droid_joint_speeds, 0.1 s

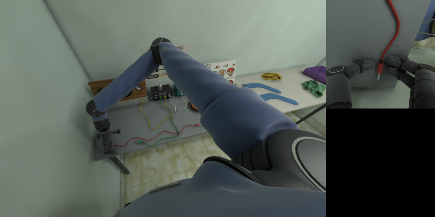R joints 92 6 -118 106 -54 -4 12, 580 167 4, -5 16 -99, -99 8 7, 28, tips 0 -26 158, 15 24 159, -15 25 160. Torso joints 749. Base. Head -25 48. Camera 128 -36 763, 61 -28 -74, -42 -91 0

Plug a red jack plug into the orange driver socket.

[0.00, 0.00, 0.00, 0.00, 0.00, 0.00, 0.00, 0.85, 0.000, 0.034, 0.002, 0.000, -0.038, 0.003, 0.000, -0.045, -0.002, 0.000, 0.000, 0.000, 0.00, 0.00, 0.00]
